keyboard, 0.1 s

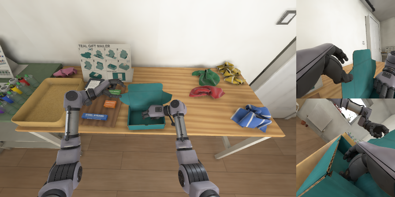R 1 682 372, -42 89 17, -91 -42 -3, 41, tips 15 21 122, 23 76 125, 5 77 126, -11 40 66, -27 37 60. L -155 489 439, 81 56 13, -32 63 -71, 45, tips 15 -17 125, 23 -77 126, 5 -77 125, -11 -40 66, -27 -38 59. Base. Head 0 52. Camera 1529, 0 79 62, 100 0 0

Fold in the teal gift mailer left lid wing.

R> z18 thumb 0 1 0
